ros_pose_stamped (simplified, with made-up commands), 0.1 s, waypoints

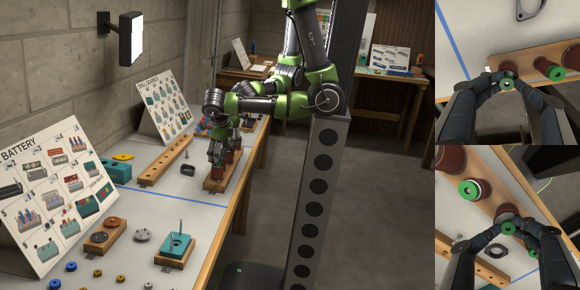R 242 10 104, 0 2 -100, -80 60 1, 15, tips 0 -18 144, 12 15 145, -12 15 146. L 239 171 103, 1 1 -100, -28 -96 -1, 16, tips 0 18 144, 12 -14 145, -12 -16 146. Base. Camera -20 1394 648, 20 -91 -36, -97 -24 8
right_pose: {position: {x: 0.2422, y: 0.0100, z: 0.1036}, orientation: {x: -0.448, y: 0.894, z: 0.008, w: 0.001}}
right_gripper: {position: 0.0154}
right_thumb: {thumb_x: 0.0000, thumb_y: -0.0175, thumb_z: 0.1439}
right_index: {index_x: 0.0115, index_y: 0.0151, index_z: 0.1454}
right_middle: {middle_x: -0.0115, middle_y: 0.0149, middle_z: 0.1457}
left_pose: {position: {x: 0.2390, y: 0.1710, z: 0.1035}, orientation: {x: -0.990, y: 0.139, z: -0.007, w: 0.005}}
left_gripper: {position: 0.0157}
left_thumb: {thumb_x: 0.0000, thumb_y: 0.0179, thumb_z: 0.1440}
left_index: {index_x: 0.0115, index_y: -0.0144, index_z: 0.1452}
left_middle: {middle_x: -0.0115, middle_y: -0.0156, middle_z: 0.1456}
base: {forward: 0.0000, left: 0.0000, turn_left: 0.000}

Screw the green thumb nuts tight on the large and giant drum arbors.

right_pose: {position: {x: 0.2423, y: 0.0095, z: 0.1035}, orientation: {x: -0.336, y: 0.942, z: 0.002, w: 0.001}}
right_gripper: {position: 0.0148}
right_thumb: {thumb_x: 0.0000, thumb_y: -0.0185, thumb_z: 0.1440}
right_index: {index_x: 0.0115, index_y: 0.0161, index_z: 0.1454}
right_middle: {middle_x: -0.0115, middle_y: 0.0159, middle_z: 0.1458}
left_pose: {position: {x: 0.2386, y: 0.1713, z: 0.1035}, orientation: {x: -0.966, y: 0.259, z: -0.002, w: 0.001}}
left_thumb: {thumb_x: 0.0000, thumb_y: 0.0189, thumb_z: 0.1440}
left_index: {index_x: 0.0115, index_y: -0.0154, index_z: 0.1452}
left_middle: {middle_x: -0.0115, middle_y: -0.0166, middle_z: 0.1456}
base: {forward: -0.0007, left: -0.0008, turn_left: 0.000}
